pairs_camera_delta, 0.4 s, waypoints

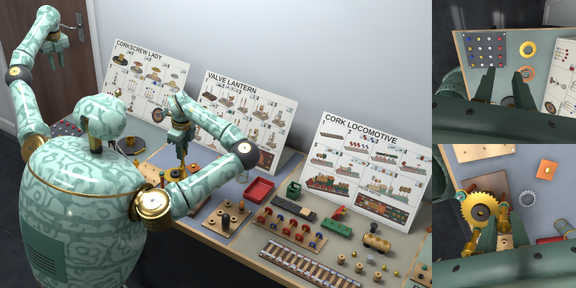R -119 34 1806, -2 80 60, 50 -52 69, 21. L -642 -318 2073, -3 80 60, 75 -38 54, 28. Base. Camera 1299, 2 -80 -60

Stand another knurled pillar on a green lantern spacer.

R: position x=+0 y=+1 z=+2 rotation rx=-0.8 ry=+29.0 rz=+22.0 grip=-21 | L: position x=+1 y=+0 z=+1 | base forward=+0 left=+1 turn_left=+0.0
